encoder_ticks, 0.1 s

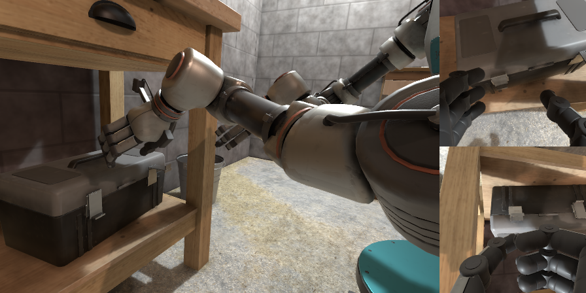R joints 43 25 -81 110 -1 -83 -10, 601 -65 252, 74 4 -67, -6 100 0, 0, tips 0 0 145, 23 11 109, 0 11 108, -23 11 109. L joints 35 24 -49 94 15 -59 119, 733 166 255, 72 -20 -67, -35 -93 -9, 66, tips 0 42 145, 23 -41 147, 0 -41 147, -23 -41 147. Torso joints 352. Base. Camera 385 602 389, 30 -93 -21, -94 -32 6
2533,2331,1124,3303,2035,1109,1932,0,0,0,145,23,11,109,0,11,108,-23,11,109,2441,2326,1494,3121,2221,1376,3402,66,0,42,145,23,-41,147,0,-41,147,-23,-41,147,352,0,0,2048

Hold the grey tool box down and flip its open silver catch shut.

2533,2329,1124,3291,2029,1121,1934,0,0,0,145,23,12,109,0,12,109,-23,12,109,2443,2320,1491,3105,2216,1393,3397,66,0,43,145,23,-41,147,0,-41,147,-23,-41,147,352,0,0,2048
